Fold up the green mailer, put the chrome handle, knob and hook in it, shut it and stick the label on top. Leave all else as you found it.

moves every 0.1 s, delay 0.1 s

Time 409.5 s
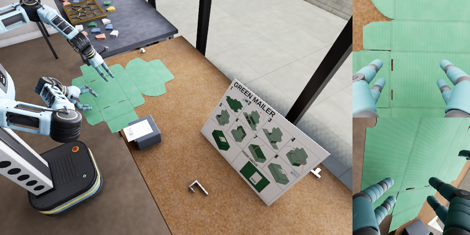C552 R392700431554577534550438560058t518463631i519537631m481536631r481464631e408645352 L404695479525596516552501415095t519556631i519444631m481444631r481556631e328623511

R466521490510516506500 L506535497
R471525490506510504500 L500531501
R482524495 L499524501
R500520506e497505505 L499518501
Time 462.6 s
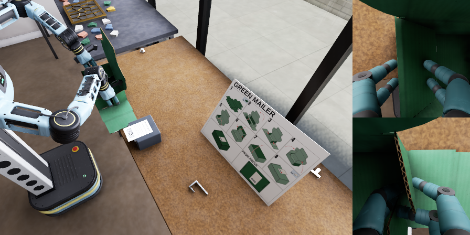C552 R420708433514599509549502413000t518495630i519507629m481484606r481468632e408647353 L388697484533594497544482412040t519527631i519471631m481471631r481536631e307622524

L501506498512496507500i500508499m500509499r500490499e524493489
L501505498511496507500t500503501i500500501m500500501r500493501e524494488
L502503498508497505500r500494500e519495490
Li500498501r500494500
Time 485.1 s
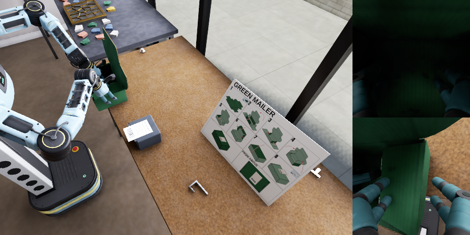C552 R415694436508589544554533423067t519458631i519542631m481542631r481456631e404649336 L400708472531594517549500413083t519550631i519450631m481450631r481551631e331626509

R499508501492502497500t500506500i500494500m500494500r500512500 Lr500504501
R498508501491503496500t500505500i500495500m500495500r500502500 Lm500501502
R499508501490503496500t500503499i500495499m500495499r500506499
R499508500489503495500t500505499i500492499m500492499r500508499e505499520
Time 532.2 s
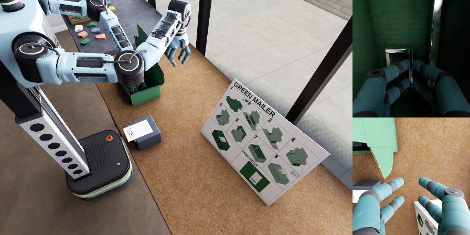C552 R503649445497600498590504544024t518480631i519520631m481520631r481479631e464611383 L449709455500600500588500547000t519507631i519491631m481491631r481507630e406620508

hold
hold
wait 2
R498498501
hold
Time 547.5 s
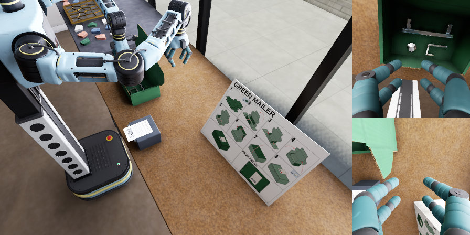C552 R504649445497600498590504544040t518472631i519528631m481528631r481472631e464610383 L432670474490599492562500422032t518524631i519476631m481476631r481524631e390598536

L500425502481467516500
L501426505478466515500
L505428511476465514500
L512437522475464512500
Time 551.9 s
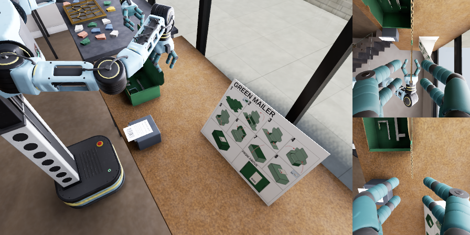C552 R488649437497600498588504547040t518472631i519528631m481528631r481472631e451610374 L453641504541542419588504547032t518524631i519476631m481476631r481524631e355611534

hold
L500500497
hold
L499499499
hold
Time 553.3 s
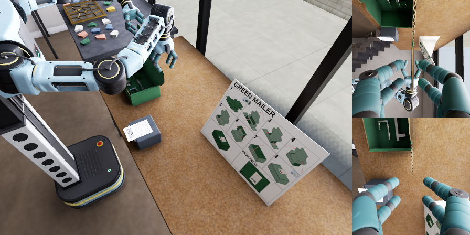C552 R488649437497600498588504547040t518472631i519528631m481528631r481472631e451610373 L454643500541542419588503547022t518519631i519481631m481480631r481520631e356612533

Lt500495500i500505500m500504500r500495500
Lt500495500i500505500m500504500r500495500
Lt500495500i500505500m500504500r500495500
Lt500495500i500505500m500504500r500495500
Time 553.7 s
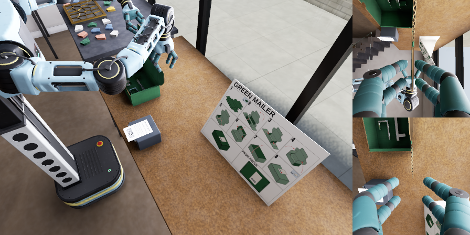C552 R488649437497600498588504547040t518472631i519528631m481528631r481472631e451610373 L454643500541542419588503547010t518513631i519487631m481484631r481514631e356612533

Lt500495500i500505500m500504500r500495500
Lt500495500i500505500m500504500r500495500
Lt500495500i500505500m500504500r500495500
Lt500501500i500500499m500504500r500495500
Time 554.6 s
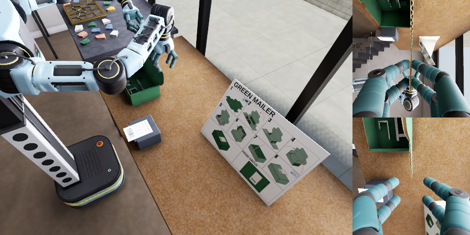C552 R488649437497600498588504547040t518472631i519528631m481528631r481472631e451610374 L454643500541542419588503547000t518506631i519492631m481491631r481506631e356612534

Lr500469478
Lr500470478
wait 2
L494499497505500491500
L490500495510500481500
L487501493514500474500
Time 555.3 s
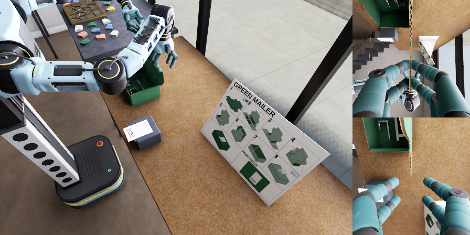C552 R488649437497600498588504547040t518472631i519528631m481528631r481472631e451610373 L454643500543542420588498547000t518505631i519493631m481492630r481505631e355612534

L486502493515500472500
L487504493515500471500
L488505494515501471500
L489507494516501471500t500479487i500534476m500528481r500469478
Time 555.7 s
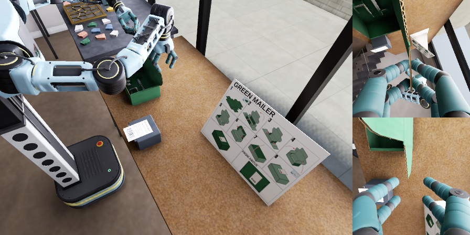C552 R488649437497600498588504547040t518472631i519528631m481528631r481472631e450610374 L450644498557539428582462544000t518505630i519492631m481493630r481506631e343614537

L489508494516500471500
L490509495516500471500m500526483
L491510495516500471500
L492512495516500471500
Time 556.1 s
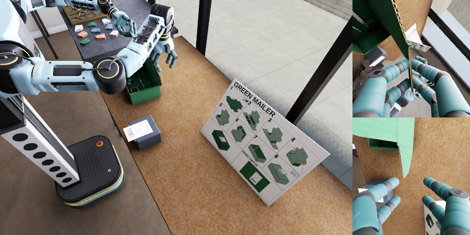C552 R488649437497600498588504547040t518472631i519528631m481528631r481472631e450610374 L447646496568530433564431534000t518505630i519492631m481494629r481507631e334618538

L493513496516500471500
L494514496516499471500
L495514496516499471500
L496515496516499471500e490532485
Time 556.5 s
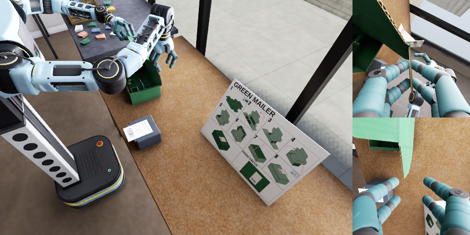C552 R488649437497600498588504547040t518472631i519528631m481528631r481472631e450610374 L444649495576517437537409520000t518505630i519492631m481494629r481506631e328626536

L498515497516499471500e493534482
L499515498516498471500e496537478
L500516499516498471500
L501516500516498471500
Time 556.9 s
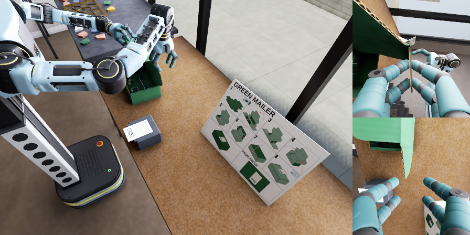C552 R488649437497600498588504547040t518472631i519528631m481528631r481472631e450610374 L443653495579502439504400503000t518505630i519492631m481494629r481506631e325637530

L501515500516498472500
L501513500513499476500i500535475
L501509500509499483500
L500502499501499497500
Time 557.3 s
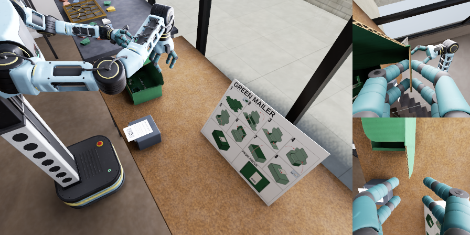C552 R488649437497600498588504547040t518472631i519528631m481528631r481472631e450610374 L444657495578488438474405486000t519505630i519492631m481494630r481506631e326649522

L499495499494499512500
L498489498489499523500
L498487498486499527500
L498486498485499528500
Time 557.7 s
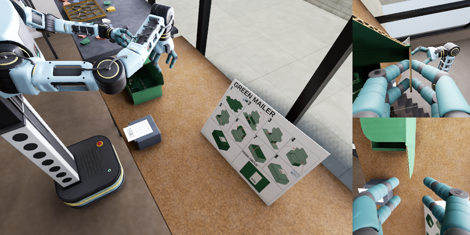C552 R488649437497600498588504547040t518472631i519528631m481528631r481472631e450610374 L444656495579494439486401492000t519505630i519492631m481493630r481506631e325647523

L500486499485500528500
L501486500485500528500
L502486501485500528500
L502486501485499529500
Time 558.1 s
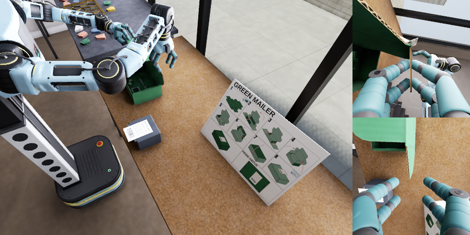C552 R488649437497600498588504547040t518472631i519528631m481528631r481472631e450610374 L444652495579509439519402510000t518505631i519493631m481493630r481506630e325636531

L503487502486499527500
L502491501491499520500
L501495501
hold
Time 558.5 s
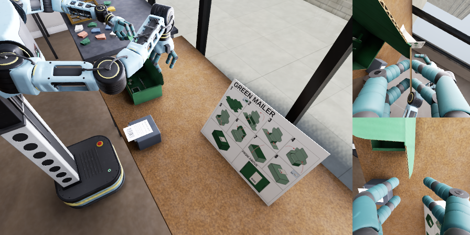C552 R488649437497600498588504547040t518472631i519528631m481528631r481472631e451610374 L445648495575522437545414524000t518505631i519493631m481493630r481506630e328625536

Lt500478486i500535474m500526484
L499499499500500500500
hold
Lt500488494i500520489m500514493r500483491
Lt500501500i500501500m500501500r500501500
Lt500502500i500498500m500498500r500502500
Lt500504500i500496500m500496500r500504500
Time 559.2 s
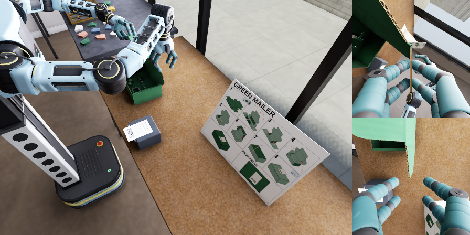C552 R488649437497600498588504547040t518472631i519528631m481528631r481472631e451610374 L445648495574523437547415524000t518507631i519492632m481492630r481507631e329624537

L499499499t500510500i500490499m500489500r500510500
Lt500522499i500480499m500478500r500522499
Lt500518500i500483500m500484501r500518500
Lt500511500i500489500r500511500
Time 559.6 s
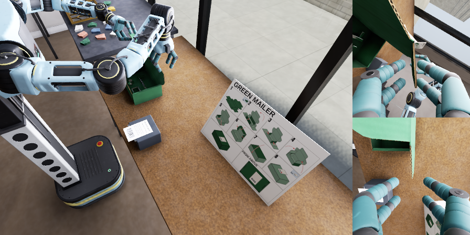C552 R488649437497600498588504547040t518472631i519528631m481528631r481472631e451610374 L445648495574523437547415524027t518522631i519479631m481478631r481521631e329624537

hold
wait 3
L496499501
L490497506
L483494513500499501500
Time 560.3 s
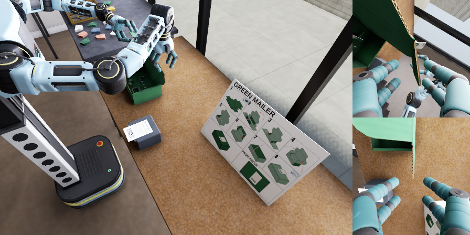C552 R488649437497600498588504547040t518472631i519528631m481528631r481472631e450610374 L445648496574523437547415524040t518528631i519472631m481473631r481527631e328623537

L476491521501498504500
L477490525504496511500
L484490526507493520500
L493491524510489528500
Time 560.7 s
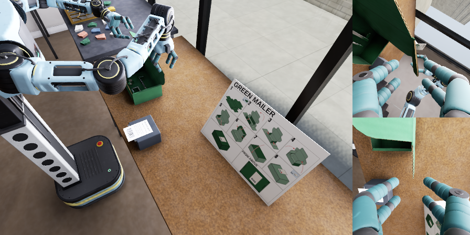C552 R488649437497600498588504547040t518472631i519528631m481528631r481472631e451610374 L438646502574527439550417524040t518528631i519472631m481472631r481527631e322619538

L499492522512487532500
L503493521513485533500
L504493520513485533500
L505493520513484533500e541477501
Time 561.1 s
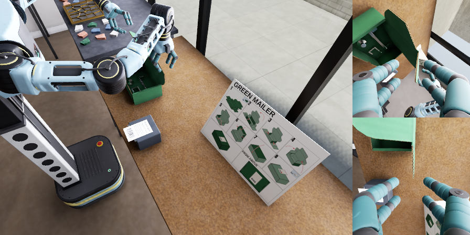C552 R488649437497600498588504547040t518472631i519528631m481528631r481472631e450610374 L437644510567558453572435523041t518528631i519472631m481472631r481528631e323609540

L505493520514485534500
L506493519514485534500
L506493518514486534500
L506495516513486534500
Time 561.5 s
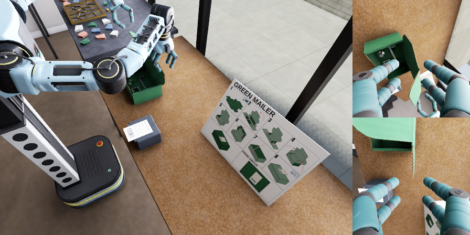C552 R488649437497600498588504547040t518472631i519528631m481528631r481472631e451610374 L438643518545585474588463529041t518528631i519472631m481472631r481528631e337601540

L506497514513486534500
L509505506512487530500
L513517493510490525500
L512522485507493517500
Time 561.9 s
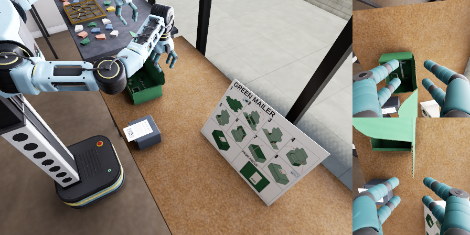C552 R488649437497600498588504547040t518472631i519528631m481528631r481472631e450610373 L440643524512599492591492541041t518528631i519472631m481472631r481528631e357595533

L507517486
hold
L499502497
hold
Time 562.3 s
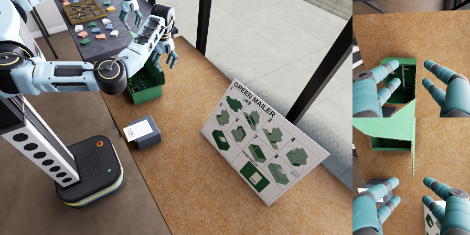C552 R489649437497600498588504547040t518472631i519528631m481528631r481472631e451610373 L443648521497600499588503547041t518528631i519472631m481472631r481528631e368595527

hold
hold
hold
R499511499501500499500 L501512500500500499500
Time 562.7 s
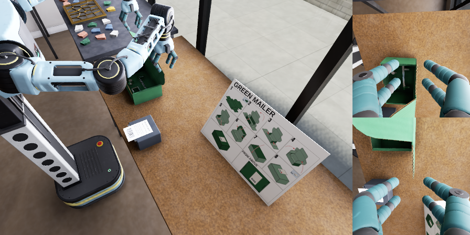C552 R488649437497600498588504547040t518472631i519528631m481528631r481472631e450610373 L443649521497600499588503547041t518528631i519472631m481472631r481528631e368595527

R499523500501501497500 L502524501501501498500
R499533500502501496500 L504534502502501497500
R500536500502501496500 L505537503502502496500
R500536499502501497500 L505537503502501496500
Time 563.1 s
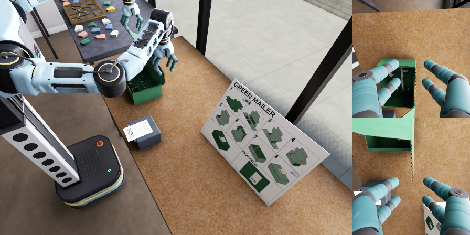C552 R488655437499600499589501546040t518472631i519528631m481528631r481472631e450613372 L444655521499600499589502546041t518528631i519472631m481472631r481528631e368598527

R499534499502501497500 L504535502502501496500
R499524499 L502524501
hold
hold
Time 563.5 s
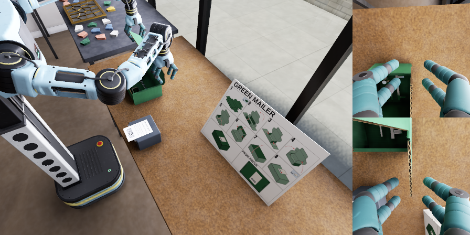C552 R489667437503600501589497545040t518472631i519528631m481528631r481472631e449619370 L446667522502600501589497545041t518528631i519472631m481472631r481528631e368603527

L499500499
hold
hold
Lm500506501r500494501
Lm500510499r500490499
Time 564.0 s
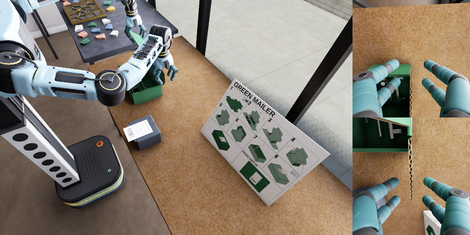C552 R489668437503600502589497545040t518472631i519528631m481528631r481472631e449619369 L446668522503600502589497545041t518528631i519472631m481472631r481528631e368603527

Lm500511499r500490499
Lm500511498r500489498
Lm500510498r500490498
Lm500510498r500490498
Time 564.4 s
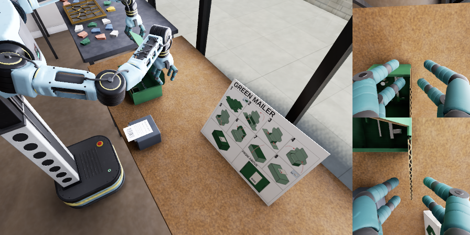C552 R489668437503600502589497545040t518472631i519528631m481528631r481472631e449619369 L446668522503600502589497545041t518528631i519472631m481483631r481518630e368603527

Lm500510498r500491498
Lm500509497r500491498
Lm500508498r500491498
Lm500510496r500491497
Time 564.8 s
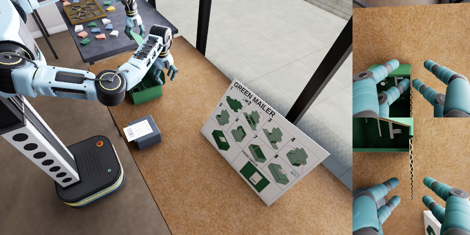C552 R489668437503600502589497545040t518472631i519528631m481528631r481472631e449619369 L446668522503600502589497545041t518528631i519472631m481492629r481508629e368603527

Lm500511495r500489496
Lm500512494r500488494
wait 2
Rt500509501i500495501 Lr500488494
Rt500510501i500491499
Rt500510500i500491499
Rt500512499i500490498
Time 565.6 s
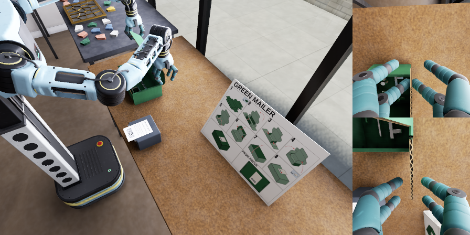C552 R489668437503600502589497545027t518480632i519523632m481528631r481472631e449619369 L446668522503600502589497545041t518528631i519472631m481493629r481507629e368603527

Rt500512498i500491498
Rt500512498i500492499
Rt500509498i500492499
Rt500506498i500493498
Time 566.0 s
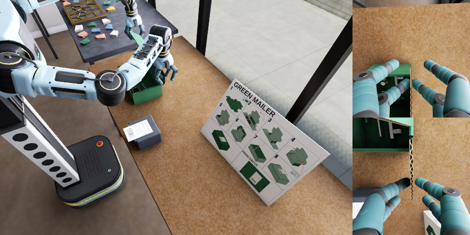C552 R489668437503600502589497545003t518493630i519513630m481528631r481472631e449619369 L446668522503600502589497545041t518528631i519472631m481493629r481507629e368603527

Rt500507497i500492498
Rt501509496i500491497
Rt501510495i500492497
Rt501511494
Rt500511493
Rt500511493
Rt499511493
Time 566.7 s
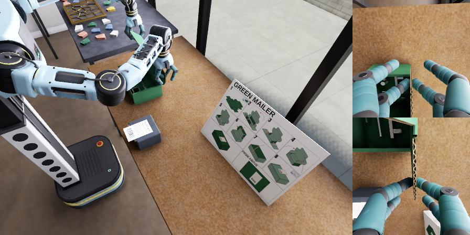C552 R489668437503600502589497545000t519497629i519512630m481528631r481472631e449619369 L446668522503600502589497545041t518528631i519472631m481493629r481507629e368603527

hold
R498498500
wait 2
R494499498500508502500 L495500496498493501500
R489499497500516504500 L490500493496485503500
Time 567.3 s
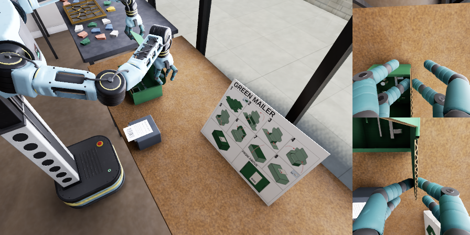C552 R489668437503600501589497545000t518499627i519513630m481528631r481472631e449619369 L446668522503600502589497545041t518528631i519472631m481493629r481507629e368603527

R485499496500522506500 L487500491495478504500
R483499496500524507500 L486500490495476505500
R482500496500524508500 L486500489494476505500
R482500496500524508500 L486500488493476504500
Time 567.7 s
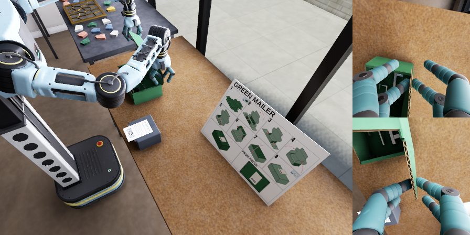C552 R484668436497600501598503521000t518499627i519514631m481528631r481472631e449620368 L442668520499600497576503565041t518528631i519472631m481493629r481507629e367604528

R481501497502523509500e499504493 L487501486491477503500
R481501499504523510500 L487502485489477503500e493503505
R480502500505522511500 L488502484488478502500
R479503501506522511500 L489503483487478502500
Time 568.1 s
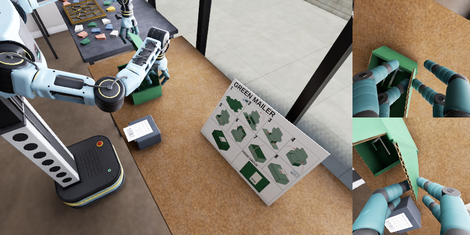C552 R479668435488599506599512494000t518500627i519515631m481528631r481472631e448622365 L438669516497599486555513582041t518528631i519472631m481493629r481507629e364605530

R479504502508521511500 L490503482487479500500
R479505503510521510500 L490504481487479498500
R479506504512520508500t502495503 L491506480487480494500
R478507506514520506500t502493504 L492507479487480492500
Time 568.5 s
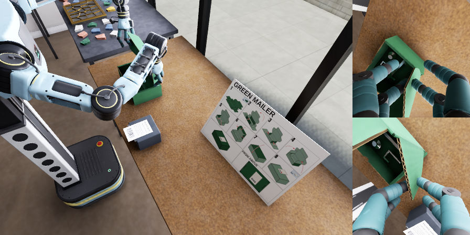C552 R472669436480596520593525472000t518500627i519515631m481528631r481472631e446626359 L435670510504596472533525591041t518528631i519472631m481492629r481507629e358606533

R478508507515520504500t503492505 L494507479488480490500m500509496
R479508508515520502500 L495507479489480489500m500512494
R481506509514521501500t500502499 L496507479491479489500
R483505510513522499500t498506497 L498507479493478490500m500512494r500491496
